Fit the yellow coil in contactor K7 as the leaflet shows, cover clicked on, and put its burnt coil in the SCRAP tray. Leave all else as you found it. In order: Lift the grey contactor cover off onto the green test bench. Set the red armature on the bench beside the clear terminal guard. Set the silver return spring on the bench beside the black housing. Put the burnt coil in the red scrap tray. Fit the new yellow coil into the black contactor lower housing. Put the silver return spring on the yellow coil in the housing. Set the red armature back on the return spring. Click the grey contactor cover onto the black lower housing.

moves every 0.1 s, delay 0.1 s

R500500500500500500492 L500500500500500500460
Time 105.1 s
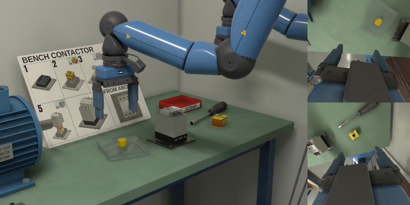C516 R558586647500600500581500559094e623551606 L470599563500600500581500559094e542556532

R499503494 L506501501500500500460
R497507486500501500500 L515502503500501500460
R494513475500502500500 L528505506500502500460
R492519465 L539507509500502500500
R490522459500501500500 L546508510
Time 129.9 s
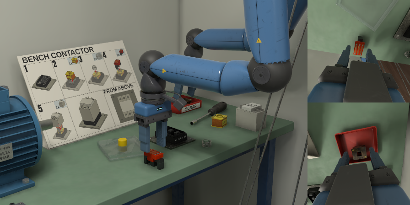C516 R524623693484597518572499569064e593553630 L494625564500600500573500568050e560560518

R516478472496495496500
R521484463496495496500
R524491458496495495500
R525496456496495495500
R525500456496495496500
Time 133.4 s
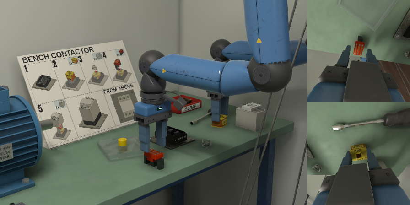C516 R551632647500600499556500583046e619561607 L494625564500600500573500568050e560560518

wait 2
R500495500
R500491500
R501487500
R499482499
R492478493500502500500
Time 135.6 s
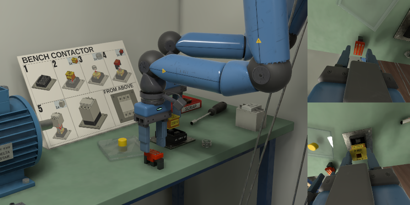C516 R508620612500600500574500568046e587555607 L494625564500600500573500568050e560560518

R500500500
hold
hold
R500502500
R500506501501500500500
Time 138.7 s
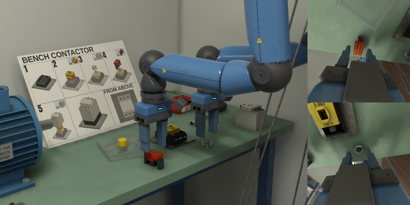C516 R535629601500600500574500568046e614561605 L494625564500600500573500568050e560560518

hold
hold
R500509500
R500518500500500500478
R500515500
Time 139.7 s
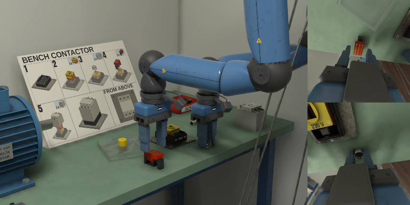C516 R535637601500600500574500568028e613561605 L494625564500600500573500568050e560560518

R500500500
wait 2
R500496500
R500491500
R500486500
R499482500
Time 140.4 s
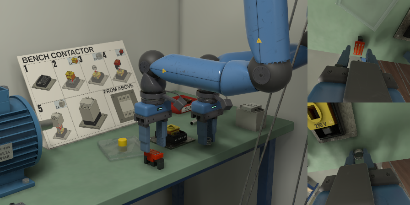C516 R535633601500600500574500568028e614561605 L494625564500600500573500568050e560560518

R495476502
R488470505
R475472510
R465480515
R459490518
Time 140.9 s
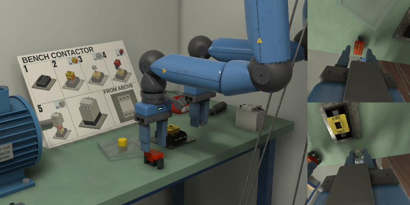C516 R525620605500600500573500568028e605560605 L494625564500600500573500568050e560560518

R458498518
R464502515
R473504511
R486507506
R497509502
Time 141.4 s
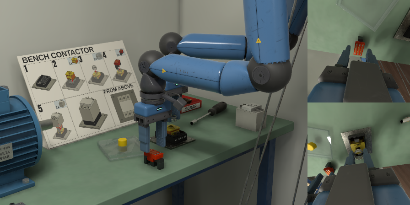C516 R508621612501600500574500568028e588555607 L494625564500600500573500568050e560560518

R501506500
hold
hold
R500502500 L501506500
R500505500 L501513499
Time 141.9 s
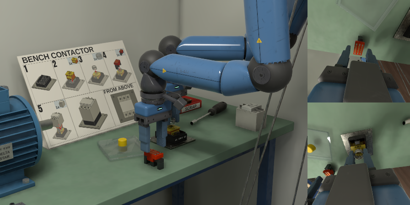C516 R508623612500600500574500568028e587555607 L495626564500600500573500568050e560560518

R500505500 L501515499
R500504499 L501514500500499500475
R500504500 L500510500
R500503500 L500506500
L500502500
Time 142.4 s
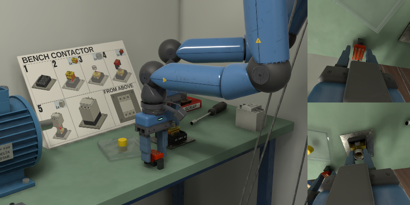C516 R508626612500600500574500568028e587555607 L495632564500600500573500569050e559560519

hold
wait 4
R500500500500500500517
hold
hold
hold
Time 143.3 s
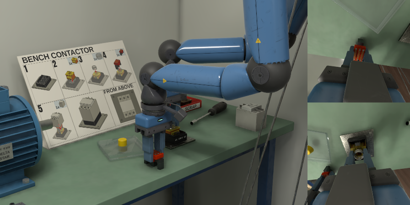C516 R508626612500600500574500568038e587555607 L495632564500600500573500569030e559560519

hold
hold
R500495500 L500497500
R500485500 L500494500
R507477503500500500540 L500489500
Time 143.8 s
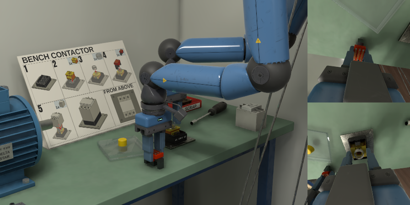C516 R508623612500600500574500568045e587555607 L495631564500600500573500569030e559560519

R518474508 L500485500
R531476513 L502478503
R542483518 L504470509
R549490522 L506468518
R551496523 L508471530
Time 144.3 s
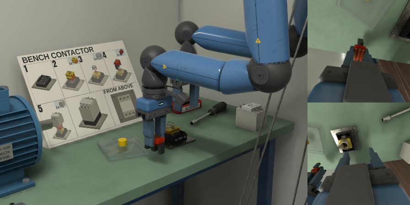C516 R526612620500600500574500568075e605560608 L496618568500600500573500569030e558560518

R550500523 L510478539500501499500
R550501523 L511486543
R551500522 L512493545
R551500522 L513498546501500500500
R551501522 L513500546
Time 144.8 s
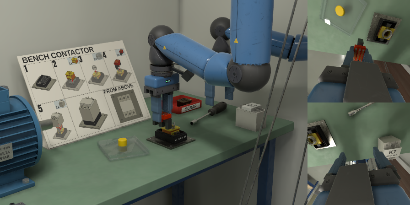C516 R551612631500600499573501568085e624561605 L502612589500600499573500568030e549561524

R551501523 L513500545
R546502521 L512501541
R539504517 L509503534
R526507512501501499500 L505506523
R511510506 L502508509
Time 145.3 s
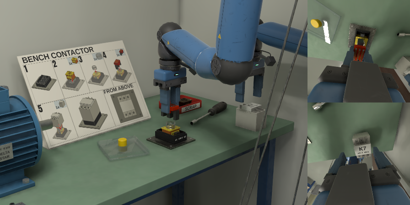C516 R576614643500600499574501567085e638559592 L508613612500600500573500568030e541560539

R502508501 L501507501
L500503499
hold
R501500500
hold
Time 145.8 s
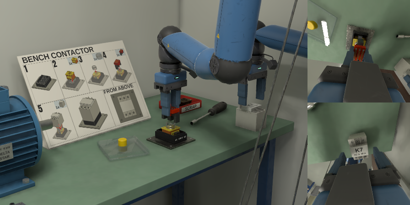C516 R577616643500600500574500567085e638559592 L508616612500600500573500568030e541560539

R501505500 L500502500
R501513500 L501506500500501500500
R501522499500499501500 L502509499
R501529499 L501511499
R501530500500500500500 L500511500
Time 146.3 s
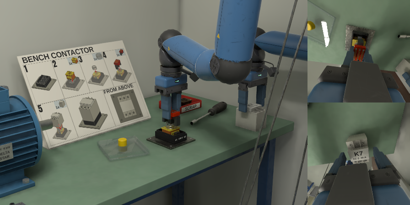C516 R577625643500600500573500568085e638559591 L508620612500600500574500567030e541561539

R500525500 L500508500
R500518500500500500464 L500504500500500500520
R500510500
R500504500
hold
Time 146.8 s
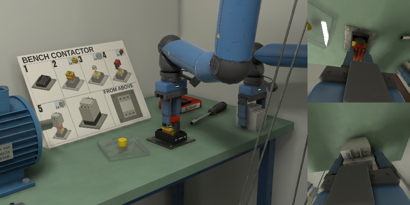C516 R577634643500600500574500568085e637559592 L508622612500600500574500567030e541561539

hold
hold
hold
hold
hold
R500495500 L500496500
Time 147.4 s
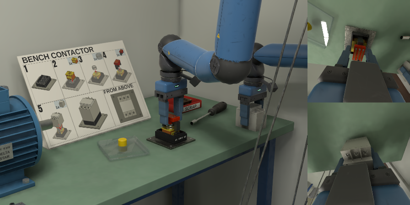C516 R577634643500600500574500568062e637559592 L508622612500600500574500567050e541561539

R500490500 L500490500
R500486500 L500485500
R500482499 L499483498
R496472498 L493485487
R490462496 L485490474
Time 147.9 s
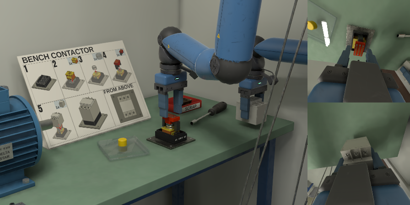C516 R577627643500600500574500568062e638559591 L508615611500600500574500567050e541561539

R480460491 L477494464
R470463486 L473497458
R461472483 L471499455
R456482481 L471502455
R453491480 L472506455
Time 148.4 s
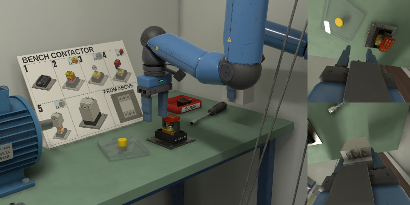C516 R562608636500600500574500568062e634560599 L494613589501600501574499567050e545561529

R452498479 L473509457
R451500478 L478512466
R451500478 L485514476
R451500479 L492510487
R451500479
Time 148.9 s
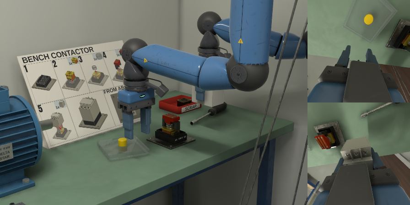C516 R533607623501600500574499568062e610561608 L483619571501600500574499567050e549561526

R451501479
R453502480
R459502482
R468504486
R483507492
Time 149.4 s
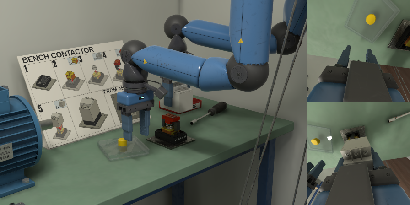C516 R509608612501600500574500568062e589555608 L483619571500600500574500567050e549561526

R495509498
hold
R501501501
hold
hold
